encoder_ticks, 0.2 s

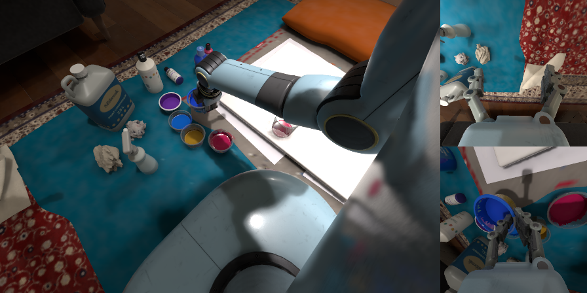R joints 18 6 80 0 -53 -74, 465 -302 121, 30 -8 -95, -92 24 -31, 3. L joints 40 0 99 0 -114 0, 538 242 344, -5 0 -100, 0 100 0, 104. Torso joints 13. Head -46 65. Camera 144 -43 666, 29 -30 -91, -72 -70 0
2248,2111,2962,2049,1443,1210,3,2504,2047,3170,2044,751,2047,104,13,1526,2790

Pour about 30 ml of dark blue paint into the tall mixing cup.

2233,2117,2984,2054,1437,1211,0,2504,2047,3170,2044,751,2047,104,13,1525,2790
